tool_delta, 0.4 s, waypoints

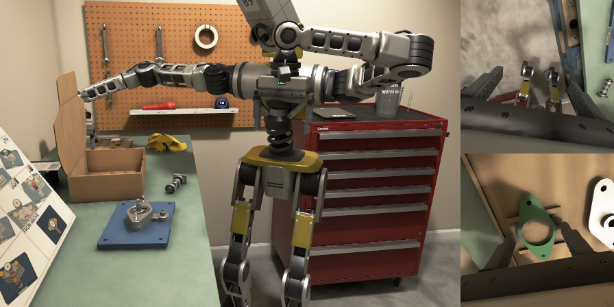R -582 443 1358, 0 100 0, 99 0 16, 76. L 126 205 843, 0 100 0, -93 0 38, 110. Base. Camera 472, 0 31 95, 100 -1 0

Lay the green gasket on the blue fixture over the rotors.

R500500501500500500484 L499500500 B500500500
